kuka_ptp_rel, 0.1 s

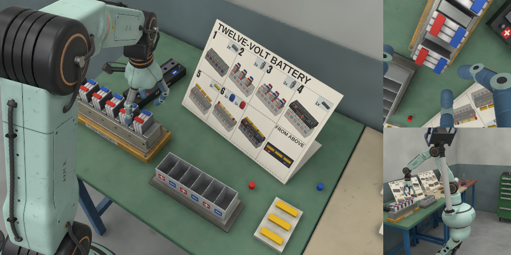R joints -18 12 108 -3 52 19, 413 134 172, 0 0 -100, 100 1 0, 70, tips 0 -80 146, 21 12 147, -21 12 147. Torso joints 280. Base. Camera -59 -336 938, 49 34 -80, 57 -82 1

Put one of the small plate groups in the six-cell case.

PTP_REL {A1 0.03, A2 0.61, A3 0.58, A4 -0.05, A5 -1.20, A6 0.05}
GRIP(70.5)
